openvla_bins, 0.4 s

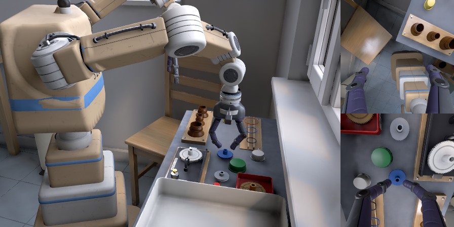R 174 96 969, 0 90 44, -97 -10 22, 25, tips 0 -21 146, 0 21 146. L 9 -154 1220, 0 90 43, 19 43 -89, 126, tips 0 75 146, 0 -74 147. Base. Camera 1311, 0 -90 -43

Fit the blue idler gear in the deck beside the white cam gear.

128 139 132 128 128 128 51 128 128 128 128 128 128 128 128 128 128 128 128 255 128 128 128 128 128 128 128 128 128
